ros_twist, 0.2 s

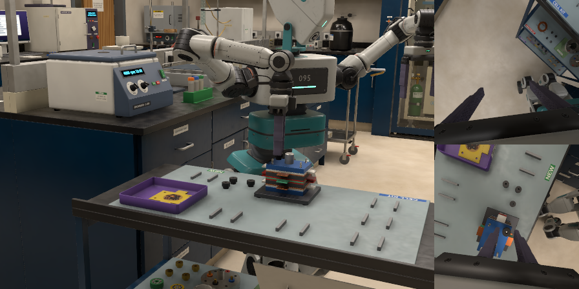R 442 -268 137, 0 0 -100, -80 60 0, 40. L 336 355 256, 0 0 -100, 0 -100 0, 128. Base. Camera 1742 -1033 521, -89 39 -24, 40 92 1

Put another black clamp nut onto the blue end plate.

right_twist: {linear: {x: -0.037, y: -0.033, z: 0.086}, angular: {x: 0.01, y: 0.00, z: 1.48}}
right_gripper: {position: 0.040}
left_twist: {linear: {x: 0.000, y: 0.000, z: 0.000}, angular: {x: 0.00, y: 0.00, z: 0.00}}
left_gripper: {position: 0.128}
cmd_vel: {linear: {x: 0.000, y: 0.000}, angular: {z: 0.00}}
